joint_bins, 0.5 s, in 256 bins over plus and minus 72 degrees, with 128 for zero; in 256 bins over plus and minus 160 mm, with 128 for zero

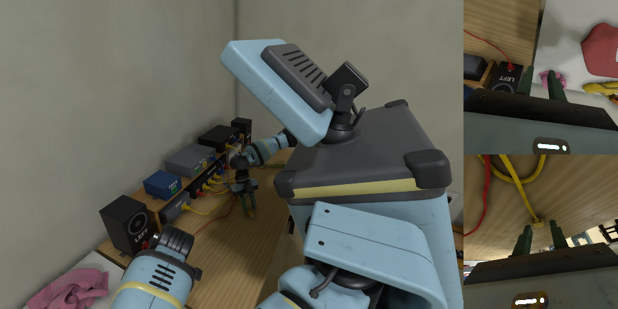R joints 91 48 -89 103 101 -77 -94, 381 -182 31, -41 29 -86, -58 -81 0, 35. L joints 111 67 -100 132 50 -70 73, 470 284 140, 50 0 -87, 0 100 0, 28. Torso joints 417. Base. Camera 111 492 706, 41 -77 -48, -89 -46 -1

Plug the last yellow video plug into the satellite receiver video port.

127 127 128 127 127 129 127 0 128 128 128 128 128 128 128 64 128 128 128 128
